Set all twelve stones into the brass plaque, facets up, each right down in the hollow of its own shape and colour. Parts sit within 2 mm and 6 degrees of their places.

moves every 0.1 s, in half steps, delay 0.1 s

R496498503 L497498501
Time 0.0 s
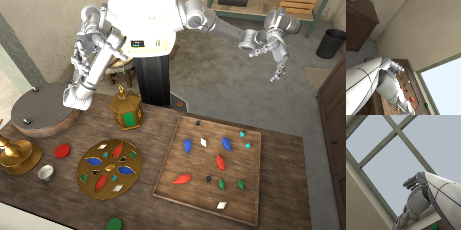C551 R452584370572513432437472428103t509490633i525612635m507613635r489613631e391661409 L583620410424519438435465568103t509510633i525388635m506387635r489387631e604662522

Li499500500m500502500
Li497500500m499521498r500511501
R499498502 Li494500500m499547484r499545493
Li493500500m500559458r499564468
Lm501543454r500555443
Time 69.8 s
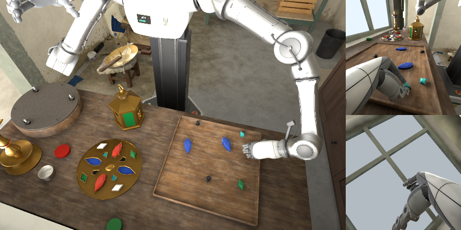C551 R425551374544513411416472454103t509490633i525612635m507613635r489613631e381628432 L578693364490584554598499521003t516464634i517436635m507453577r489457569e599597404

L485470499502496501500t500495499m500500497r500500497
L468464493504492502500t500494499m500500497r500500497
L442466486508488502500
L422468481514482503500t500494499m500500497r500499497
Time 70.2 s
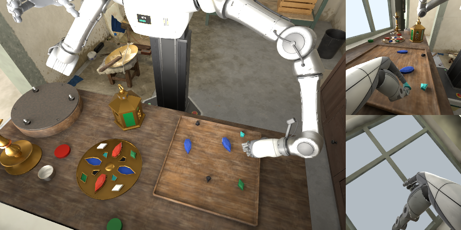C551 R425551374544513411416472454103t509490633i525612635m507613635r489613631e381628432 L573687363487583555597499524003t516464634i517436635m507453574r489456565e599592404

L405474475515478505500
L397482473515476505500t500493498i501506499m500500497e469500473
L392490475515476505500t500493498m500499498r500499499e465508471
L394494476517476506500t500492497i501508498m500499498r500499499
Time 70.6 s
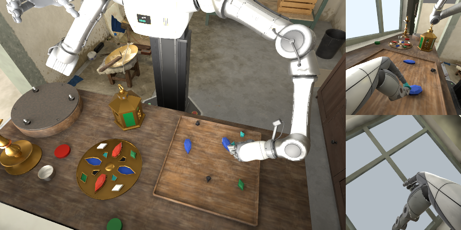C551 R425551374544513411416472454103t509490633i525612635m507613635r489613631e381628432 L553682358476575561592498539003t516464634i517436635m507453571r489455563e594591399

L394498476514476507500t500491497i501510497m500499498r500499498
L394500476512474508500t500489497i501511496r500499498
L394498476508474506500t501488496i502513495
L393498477503474504500t501486496i503514495m500500499
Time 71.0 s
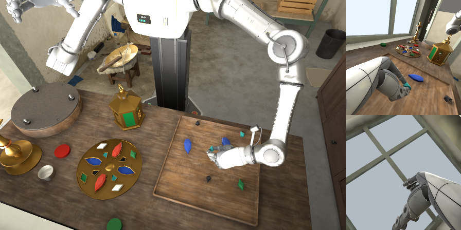C551 R425551374544513411416472454103t509490633i525612635m507613635r489613631e381628432 L531682352461567563584498554003t516464634i517436635m507451569r489454561e588595396

L391498476499474502500t500486495i502513495
L393498477498474499500t501486495
L393498477498474499500t501486495
L393498477498474499500t500486495e467512481
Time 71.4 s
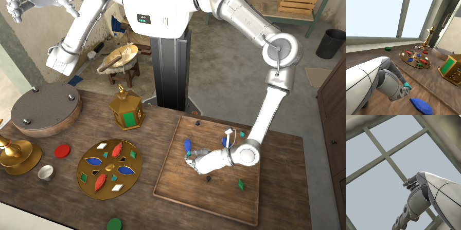C551 R425551374544513411416472454103t509490633i525612635m507613635r489613631e381628432 L508682346451566556574497568003t516463634i517437635m507452568r489454560e584596393

L391498476497474501500t500486496
L391498476496474498500t500486496
L390498478496474496500t500487496
L390498478492474494500t500486495
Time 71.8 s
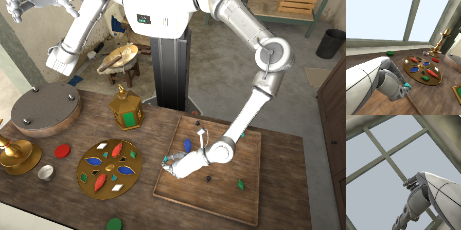C551 R425551374544513411416472454103t509490633i525612635m507613635r489613631e381628431 L485682341442567547561497580003t516463634i517437635m507452568r489454560e577599390

L390502478489474490500t500486495
L390506478488474487500t500486495
L387510479489474486500t500486495
L389514480490474484500t500487496
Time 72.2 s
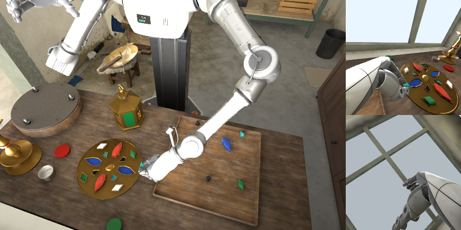C551 R425551374544513411416472454103t509490633i525612635m507613635r489613631e381627431 L463683335440573532546498589003t516463634i517436635m507452568r489454560e566607387

L396516479490476484500t500487496
L408516483490480484500t500487496
L432514488492484485500t500486496
L459510493493490487500t500486495
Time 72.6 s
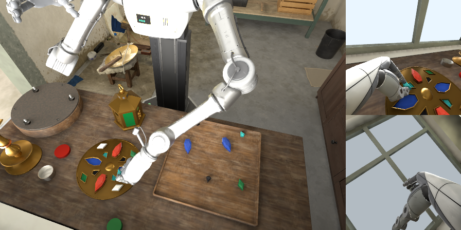C551 R425551374544513411416472454103t509490633i525612635m507613635r489613631e381627431 L442687331444581520532498595003t516463634i517437635m507452568r489454560e549613384

L483504498495494493500t500486495
L496500500497498496500t500489496i502511496e482496495
Lt499494498i501506498
L502498501498500499500t499495499i501505499
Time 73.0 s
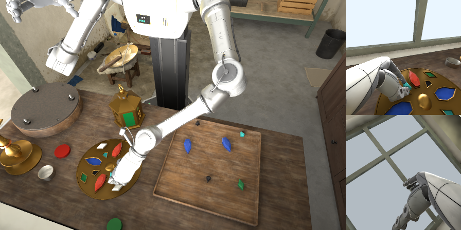C551 R425551374544513411416472454103t509490633i525612635m507613635r489613631e381627431 L439689329448584516528499596003t516464633i517437635m507452568r489454560e546613384

Lt499495499m500500501r500500501
Lt499494499
Lt499493498i501506498
L501506503499500497500t499493498m500500501
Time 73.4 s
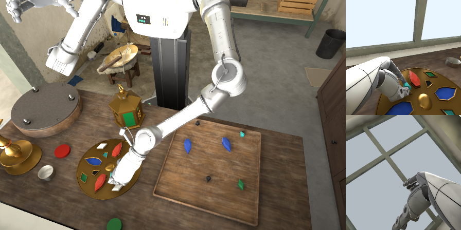C551 R425551374544513411416472454103t509490633i525612635m507613635r489613631e381627431 L439689329448584516528499596004t516464634i517436635m507452568r489454561e546613384

L501514503t499493498i501507498
L500516504499500497500t499494498
L500514504t499494498r500500501
L501510503t499494498
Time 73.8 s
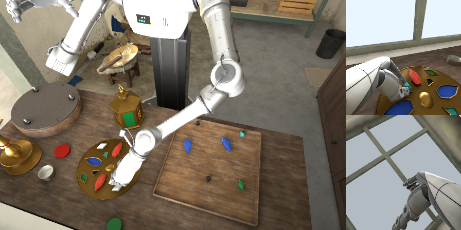C551 R425551374544513411416472454103t509490633i525612635m507613635r489613631e381627431 L439692330449585515528499596004t516464634i517436635m507452569r489454561e545615384

L501508503t499493498
Lt499493498
Lt499493498
L501500503t499493498
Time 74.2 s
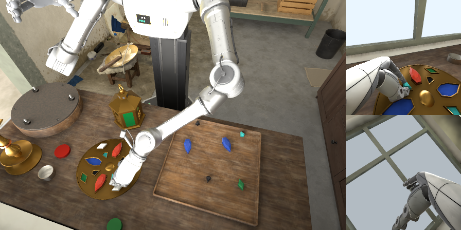C551 R425551374544513411416472454103t509490633i525612635m507613635r489613631e381627431 L439693330449585515528499596004t516464634i517436635m507452569r489454562e544616385

Lt499493498
Lt499495499i500505499
L499498502t500498500i500502500
Lt500501500i500499500
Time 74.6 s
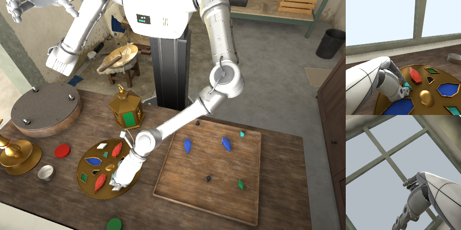C551 R425551374544513411416472454103t509490633i525612635m507613635r489613631e381628431 L439693330449585515528499596004t516464634i517436635m507452569r489454562e544616385

hold
L501498503t500501500i500499500
Lt500501500i500499500
Lt500503500i500497500
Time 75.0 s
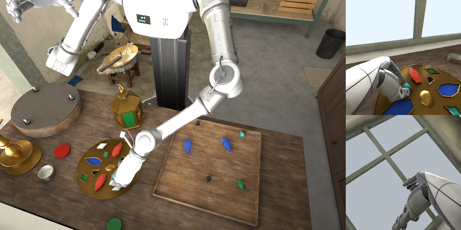C551 R425551374544513411416472454103t509490633i525612635m507613635r489613631e381628431 L439693330449585515528499596006t516466634i517434636m507452569r489454562e544616385

hold
Lt500501500
L499496502i499498500m500500502r500501503
L499488502m500503505r500501505
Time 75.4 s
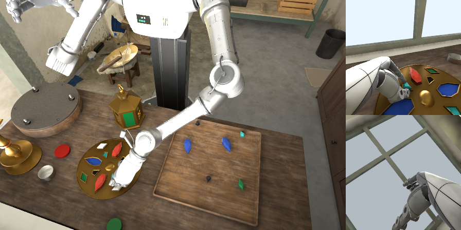C551 R425551374544513411416472454103t509490633i525612635m507613635r489613631e381627431 L439693330449585515528499596010t516468634i517432636m507452569r489454562e544616385

L503480504500498500500t500501500i499498500m500502505r500501506
L517472502499496502500t500503500i500497500m500500503r500501505
L534468504500492504500i500498500m500500502r500502504
L561468504503486508500m500500502
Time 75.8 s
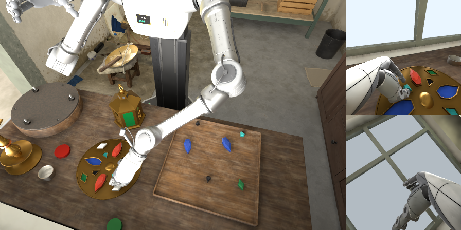C551 R424551374544513411416472454103t509490633i525612635m507613635r489613631e381628431 L441689330449585514526500597012t515469634i517429636m507453574r489455569e550614385

L584470506504480513500m499500502r500501502e587508524
L602476507504474515500m499500502r500500501e600518537
L611482507504472515500m500500502e603528549
L614490508502472514500m500500502e597532556
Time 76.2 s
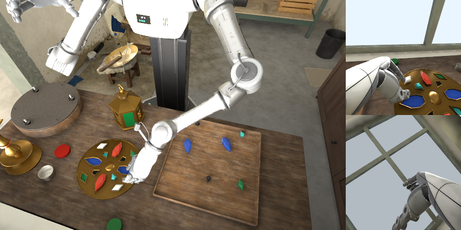C551 R425551374544513411416472454103t509490633i525612635m507613635r489613631e381628432 L459683330440580507511499599013t515470634i517428636m507454576r489457571e570617392

L614496508501472516500m500500503e593534565
L614502508501472516500e586536570
L614502508500472513500m500499502e579532571
L613502507500472504500e567512558
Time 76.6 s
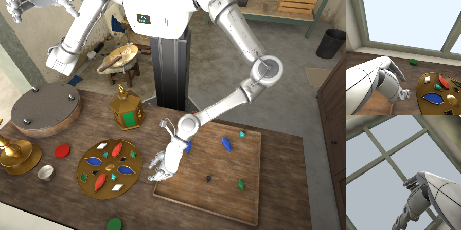C551 R425551374544513411416472454103t509490633i525612635m507613635r489613631e381628432 L482682331432573495491498600013t515470634i517428636m507454579r489457571e589623406

L610502508501472494500e557490542
L608502507503470486500e549476531
L606506507505470482500e542470523
L606510507506470483500e535468520
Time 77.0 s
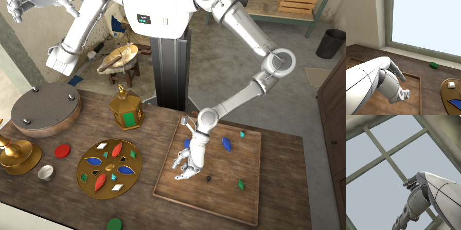C551 R425551374544513411416472454103t509490633i525612635m507613635r489613631e381628431 L505683332438576482470499595013t515470634i517428636m507453580r489457571e600619414

L606514507507472481500e529470517
L599516507507474481500e523472512
L585518505507478481500
L559514503508484484500
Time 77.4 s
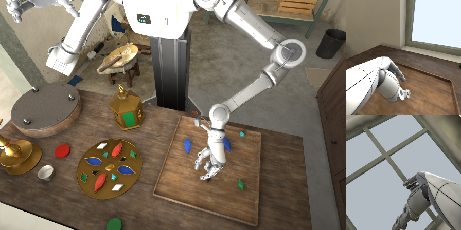C551 R425551374544513411416472454103t509490633i525612635m507613635r489613631e381628432 L527686332452584475452499588013t515470634i517428636m507453580r489457571e606613417

L537510503507488486500
L516504504
hold
hold
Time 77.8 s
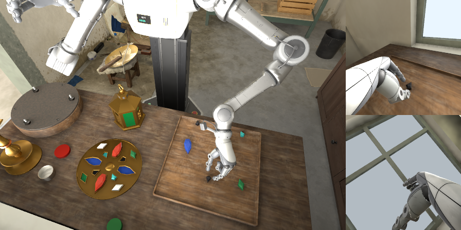C551 R425551374544513411416472454103t509490633i525612635m507613635r489613631e381628432 L535689332460588475446500584013t515470634i517428636m507453580r489457571e606612417

hold
hold
hold
L497496501
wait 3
L494504495
L488510489
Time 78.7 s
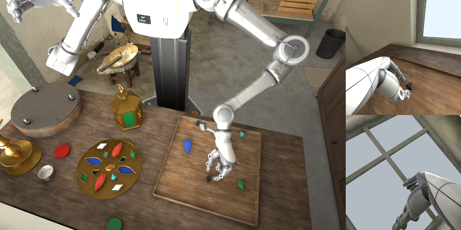C551 R425551374544513411416472454103t509490633i525612635m507613635r489613631e381628432 L534688332460588475446500584013t515470634i517428636m507453580r489457571e606612417

L488514489
L492514494t500499500i499502500
L496512498t501496500i500505500
L499506502t501495500i500506500
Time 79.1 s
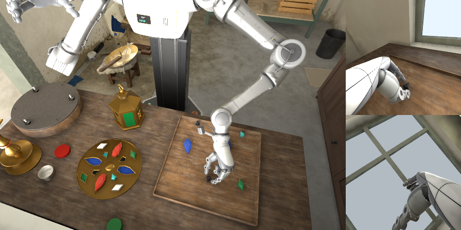C551 R425551374544513411416472454103t509490633i525612635m507613635r489613631e381628432 L532692330460588475446500584013t515470634i516429636m507453580r489457571e603615416

Li501506500
Lt501497501i501506500
Lt500497501
Lt500499500i500501499
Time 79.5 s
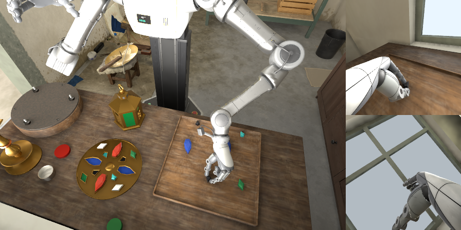C551 R425551374544513411416472454103t509490633i525612635m507613635r489613631e381628432 L533693330460588475446500584005t516466635i517435636m507453580r489457571e603616416

Lt500496498i500506498
Lt500491497i501510497m500500497r500500497
Lt500493498i501507498
L499488502t500493498i501507498m500500496r500500497
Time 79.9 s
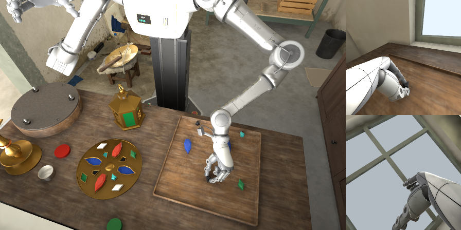C551 R425551374544513411416472454103t509490633i525612635m507613635r489613631e381628432 L533693330460588475446500584004t516465634i517437635m507453579r489457570e603616416

L496478503t500493498m500500497r500500497
L484470505499504502500t500493498m500500497r500500497
L470466510498508504500t500493498m500500497r500500497e498484490
L448466514496512509500t500493498m500500497r500499497e496492491
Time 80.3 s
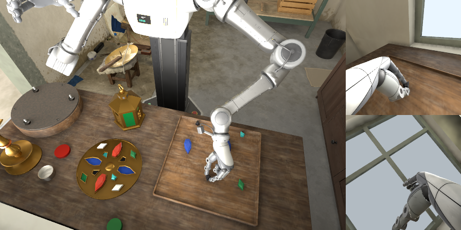C551 R425551374544513411416472454103t509490633i525612635m507613635r489613631e381628432 L530689330459588475448500585004t516465634i517437635m507453575r489457566e604613415

L427468519494518513500e490506493
L412476523495522515500t500493498m500500497r500499498e484520492
L405482524494524517500e479526489
L401488524494526517500t500493498m500499497r500499498
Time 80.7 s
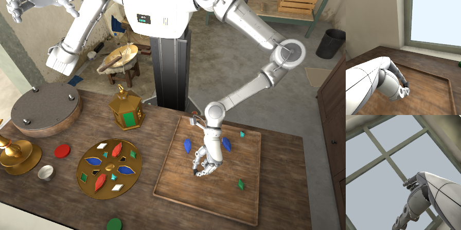C551 R425551374544513411416472454103t509490633i525612635m507613635r489613631e381628431 L515683334449583478459499591004t516465634i517437635m507452572r489456563e601616413

L400494526494526517500t500492498i501507498
L400498526496526516500t500491497i501509497r500499499
L400500526496526516500t501489497i502511497m500500499r500499499e459536484
L398498525498526508500t501487496i502512496m500500499e451518469
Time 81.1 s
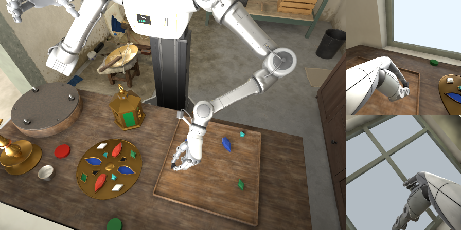C551 R425551374544513411416472454103t509490633i525612635m507613635r489613631e381628431 L494682339436576486477498597004t516465634i517437635m507451569r489454562e594624411

L396500524500526496500t501486496i503514495
L394500523501526489500t501485495i502515494m500500499
L394504523501524485500t501485495e421492443
L396510524500524482500t501484495e415488442
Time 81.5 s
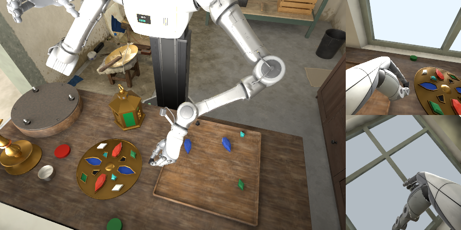C551 R425551374544513411416472454103t509490633i525612635m507613635r489613631e381628432 L472683344437577498495499600003t516464634i517438635m507451568r489454561e581624401

L396512524498526481500t501485495r500499499e409488445
L403516523497524483500t501485495e409490454
L416516520497520483500t501485495e414490461
L438512516496514485500t501485495e431490472
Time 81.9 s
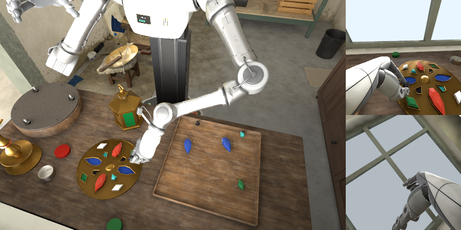C551 R425551374544513411416472454103t509490633i525612635m507613635r489613631e381627431 L452687349447585507512499599003t516464634i517438635m507451568r489453560e563622392

L461508512497508487500t501485495
L484502505499504493500t501485495
L496500504499502497500t500490497i501510497
Lt500494498i501506498
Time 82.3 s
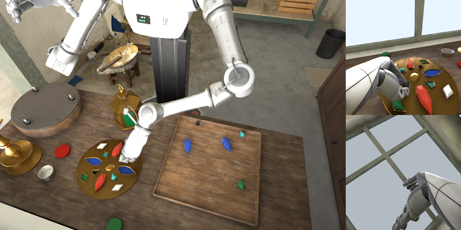C551 R425551374544513411416472454103t509490633i525612635m507613635r489613631e381628431 L445689350454588509518499598003t516464634i517438635m507451568r489453560e557621389

Lt500493498r500501501
L499498502t500493498m500500501
Lt500493498
L501502503t500493498r500500501
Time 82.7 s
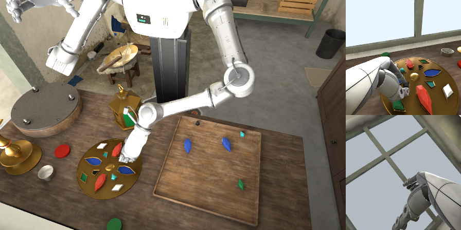C551 R425551374544513411416472454103t509490633i525612635m507613635r489613631e381628432 L445689350454588509518500598004t516465634i517437635m507451569r489454561e557621389

L502510501499500502500t500493498
L502516501t500493498
L501516503t500493498
L501512503t500493498
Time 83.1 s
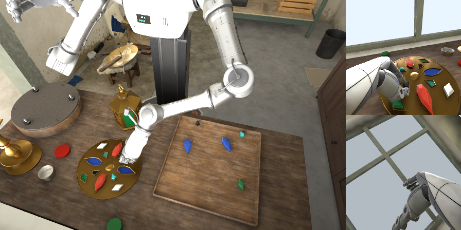C551 R425551374544513411416472454103t509490633i525612635m507613635r489613631e381628432 L445691350454588508518500598004t516465634i517437635m507451569r489454562e557623390

L499510502t500493498
L499506502t500493498
Lt500493498
Lt500493498
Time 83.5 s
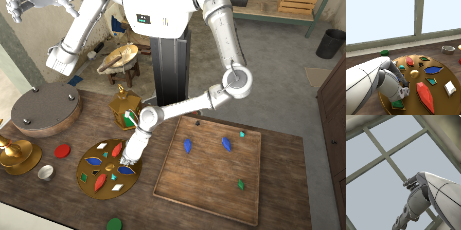C551 R425551374544513411416472454103t509490633i525612635m507613635r489613631e381628432 L445693350453588508518500598004t516465634i517437635m507451569r489454562e556625391

Lt500493498
Lt500493498
Lt500493498
Lt500495499i501505499
Lt500498500i500502500
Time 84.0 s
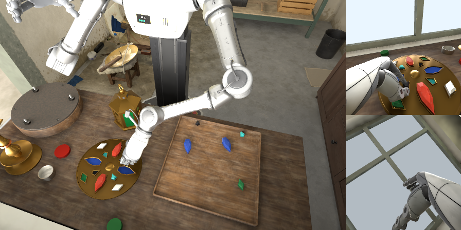C551 R425551374544513411416472454103t509490633i525612635m507613635r489613631e381628432 L445693350453588508518500598004t516465634i517437635m507451569r489454562e556625391

L501496503t500501500i500499500
hold
Lt500501500
Lt500501500i500499500
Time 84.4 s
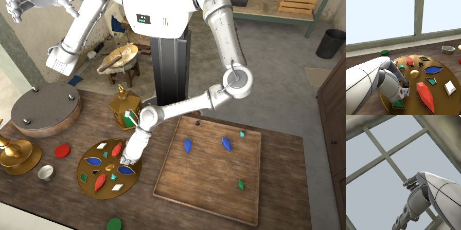C551 R425551374544513411416472454103t509490633i525612635m507613635r489613631e381628432 L445693350453588508518500598006t516466634i517436636m507451569r489454562e557625391

Lt499503500i499497500
hold
Li500496500m500500502r500501502
Li500497500m500501505r500502505
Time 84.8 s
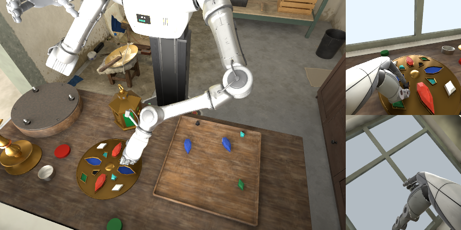C551 R425551374544513411416472454103t509490633i525612635m507613635r489613631e381628432 L445693350453588508518500598011t515469634i517433636m507451569r489454562e557625391

Lt500499500m500500505r500501506
Lm499501507r500501506
L502498501r500501505
Lm500501504
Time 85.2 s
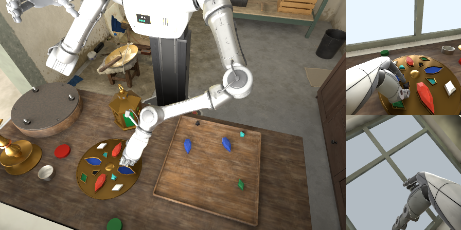C551 R425551374544513411416472454103t509490633i525612635m507613635r489613631e381628432 L445693350453588508518500598010t515468634i517430636m507453577r489456569e557625391

Lm500500502
Lm500500502
hold
L499494502
L499486502m500500501
L509476504501496503500t499504500i499497500
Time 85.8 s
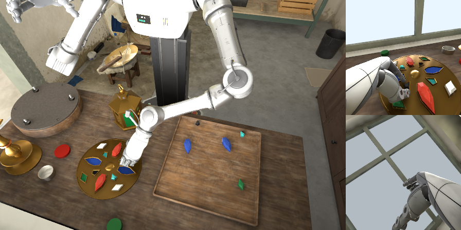C551 R425551374544513411416472454103t509490633i525612635m507613635r489613631e381628432 L445692350453588508518500598010t515468634i517430636m507453580r489456571e557624391

L525470508502488505500t499507500i500493500e526490502
L549468514502478510500t499509500i500491500
L573468519501468516500
L596474524501458521500e588534556
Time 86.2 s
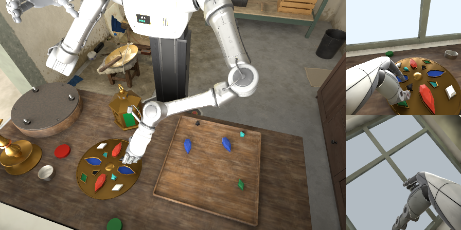C551 R424551374544513411416472454103t509490633i525612635m507613635r489613631e381628431 L452686352448586504507500600021t514476634i517423636m507453580r489456571e567625394

L612480527500450522500e591540568
L617488530497446523500e586544579
L616496532495446524500e578546586
L614500533493446523500e566560600
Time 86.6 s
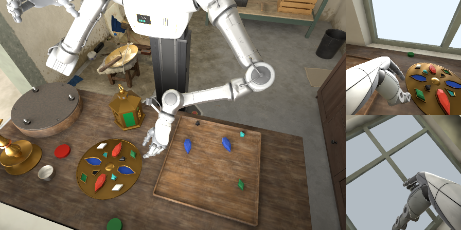C551 R425551374544513411416472454103t509490633i525612635m507613635r489613631e381628432 L474682356438576483472499596024t514477634i517421636m507453580r489456571e585633410

L612504532491446522500e554582624
L612504532490444520500e534594641
L612504532492444512500e514594646
L612502532494442504500e497580631
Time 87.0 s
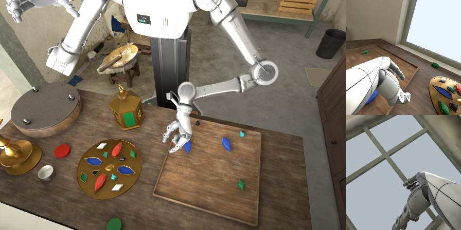C551 R425551374544513411416472454103t509490633i525612635m507613635r489613631e381628432 L498682361439565455438497579024t514478634i517421636m507453580r489456571e594649437

L610504531498442499500e484568615
L609506528501442498500e482552589
L607508527504444496500e473546576
L605508526507444495500e453554579
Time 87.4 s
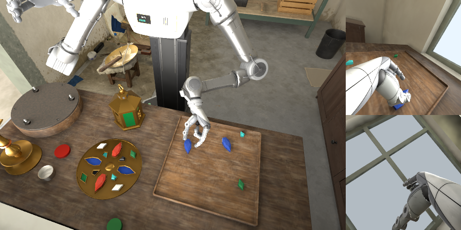C551 R425551374544513411416472454103t509490633i525612635m507613635r489613631e381628432 L521683366461565435413497549024t514478634i517421636m507453580r489456571e592660457

L606512524510442494500e431562588
L602516524510444494500e425556574
L594518523511448496500e421548559
L574518517511460496500e422542544
